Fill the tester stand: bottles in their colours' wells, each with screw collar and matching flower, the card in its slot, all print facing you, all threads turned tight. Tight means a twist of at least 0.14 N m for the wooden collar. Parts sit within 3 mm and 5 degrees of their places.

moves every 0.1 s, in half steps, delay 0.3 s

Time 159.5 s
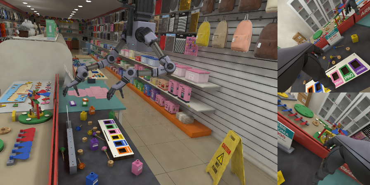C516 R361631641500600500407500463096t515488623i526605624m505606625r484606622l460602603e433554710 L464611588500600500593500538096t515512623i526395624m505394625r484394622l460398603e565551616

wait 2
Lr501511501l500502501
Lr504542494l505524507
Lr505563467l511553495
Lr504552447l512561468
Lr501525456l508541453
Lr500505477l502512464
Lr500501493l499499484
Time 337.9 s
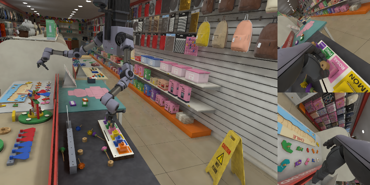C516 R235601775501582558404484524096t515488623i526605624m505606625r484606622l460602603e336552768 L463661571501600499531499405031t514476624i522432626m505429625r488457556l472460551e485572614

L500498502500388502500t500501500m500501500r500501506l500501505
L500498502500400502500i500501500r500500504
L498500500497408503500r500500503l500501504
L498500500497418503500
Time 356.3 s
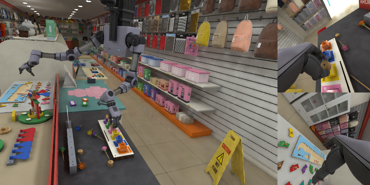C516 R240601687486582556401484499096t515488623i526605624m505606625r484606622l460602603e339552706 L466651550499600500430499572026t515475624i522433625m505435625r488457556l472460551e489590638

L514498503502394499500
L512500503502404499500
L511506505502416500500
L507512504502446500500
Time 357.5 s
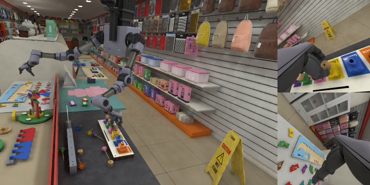C516 R240601687486582556401484499096t515488623i526605624m505606625r484606622l460602603e339552705 L471654551500600500420500440026t515475624i522433625m505435625r488457556l472460551e478580607

L514512487522500526500
L505510495516502518500
L497506503
L493502504500500502500
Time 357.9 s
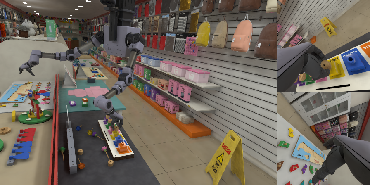C516 R240601686486582556401484499096t515488623i526605624m505606625r484606622l460602603e339552705 L472656550488599511420497439026t515475624i522433625m505435625r488457556l472460551e480578603

L493502504493498494500
L497504505489500485500
L495504505485500480500
L495502505483500479500
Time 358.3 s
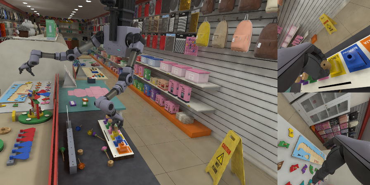C516 R240601686486582556401484499096t515488623i526605624m505606625r484606622l460602603e339552705 L471657551483597515420495440026t515475624i522433625m505435625r488457556l472460551e481577600

L497502503487500484500
hold
hold
hold
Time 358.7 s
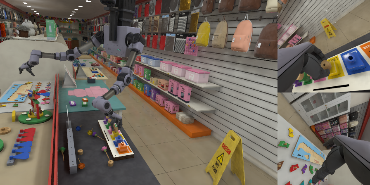C516 R240601687486582556401484499096t515488623i526605624m505606625r484606622l460602603e339552705 L471658552497600504420500440026t515475624i522433625m505435625r488457556l472460551e477578604

L500504502496508499500t502484496i499510497
L500506502495522497500t502483495m500506498
L500506502496558499500t502482495i499511497
L499502498498594500500
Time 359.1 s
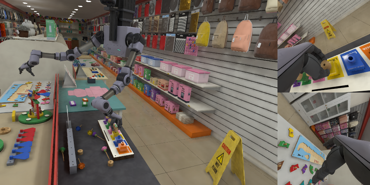C516 R240601686486582556401484499096t515488623i526605624m505606625r484606622l460602603e339552705 L471658551499600502420500440026t515475624i522433625m505435625r488457556l472460551e476578605

L499504504500612500500t502482495i499512497m500507498
L500504502498614500500
L502504500498616501500
L500504500500614502500
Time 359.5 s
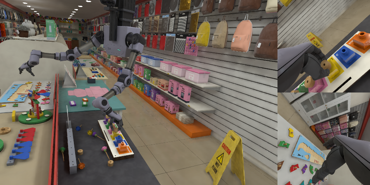C516 R240601687486582556401484499096t515488623i526605624m505606625r484606622l460602603e339552705 L471659551500600501401500487026t515474624i522433625m505434625r488457556l472460551e478583615

L500504500500616500500
L500504500498616500500
L500504500498614501500
L502504500500614502500t502483496i499511497m500506498
